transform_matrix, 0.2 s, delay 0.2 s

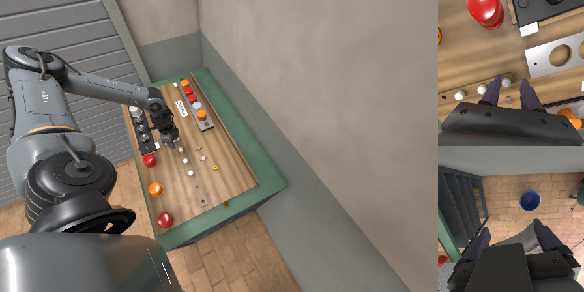R 363 -337 267, 0 0 -100, 0 -100 0, 94. L 245 534 100, 0 0 -100, 60 80 0, 42. Base. Head 55 61. Camera 197 54 831, 27 40 -87, 82 -57 0
right matrix: 1.000 0.000 0.000 0.363 0.000 -1.000 -0.001 -0.337 0.000 0.001 -1.000 0.267; gripper: 0.094
left matrix: -0.803 0.596 0.000 0.245 0.596 0.803 0.003 0.534 0.002 0.002 -1.000 0.100; gripper: 0.042
base: 0.000 0.000 0.000
head: 0.968 1.065

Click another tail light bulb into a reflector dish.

right matrix: 1.000 0.000 0.000 0.363 0.000 -1.000 0.000 -0.337 0.000 0.000 -1.000 0.267
left matrix: -0.803 0.595 0.000 0.262 0.595 0.803 0.001 0.512 0.000 0.001 -1.000 0.080
